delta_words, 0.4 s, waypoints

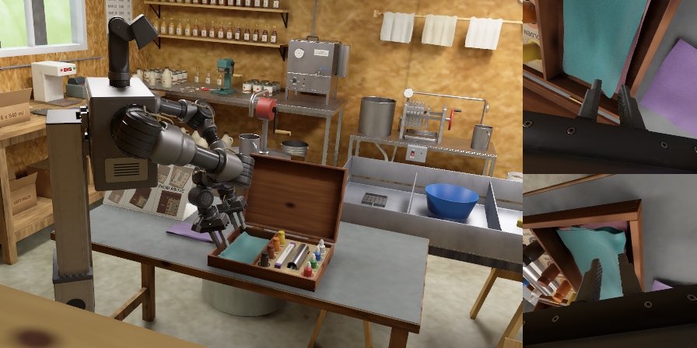R -96 851 1653, 39 92 8, -88 35 32, 24. L -38 851 1818, 37 93 0, -88 36 31, 24. Base. Camera 924, 2 32 95, 100 -6 0

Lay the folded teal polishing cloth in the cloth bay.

R right 5 up 29 near 19 tipaway 3 ccw 6 tipleft 8 open 6 L left 11 up 29 near 14 tipaway 2 ccw 6 tipleft 9 open 6
